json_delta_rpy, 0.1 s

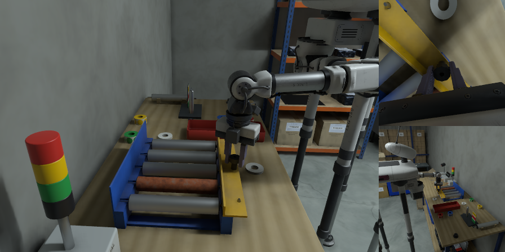R 605 368 90, 0 0 -100, -84 55 0, 31. Base. Camera 773 1019 500, -5 -91 -42, -100 5 1

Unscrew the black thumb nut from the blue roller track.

{"arm": {"rotation": {"roll": -0.1, "pitch": 0.1, "yaw": 11.9}, "grip": 0.01}}
